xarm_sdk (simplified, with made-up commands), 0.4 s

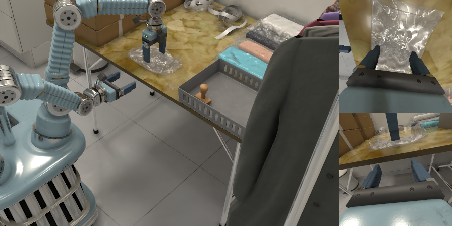R 224 418 717, 0 100 -9, 100 0 0, 80. L 235 576 769, 0 0 -100, 2 100 0, 80. Camera 1187 -435 1738, -47 56 -68, 74 67 3
right.set_servo_cartesian([224.5, 418.2, 717.3, -179.5, -84.9, 89.7])
right.set_gripper_position(723)
left.set_servo_cartesian([234.9, 576.3, 768.8, -179.9, 0.0, 178.9])
left.set_gripper_position(724)

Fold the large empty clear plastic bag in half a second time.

right.set_servo_cartesian([224.5, 418.2, 717.1, -179.5, -84.9, 89.6])
left.set_servo_cartesian([235.0, 576.5, 754.2, -179.8, 0.0, 146.3])
